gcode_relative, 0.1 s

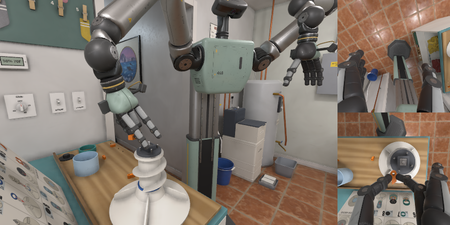R 375 -515 265, -19 28 -94, 84 54 -1, 6, tips 0 -12 144, 23 88 140, 0 11 146, -23 82 144. L 382 152 412, 0 0 -100, 0 -100 0, 126, tips 0 76 145, 23 -74 147, 0 -74 147, -23 -74 147. Base. Camera 856 -541 425, -94 28 -20, 28 96 -1

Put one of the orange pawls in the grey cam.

T1 G91 G1 X1.5 Y2.8 Z-5.5 A0.0 B0.0 C0.0 S0.0
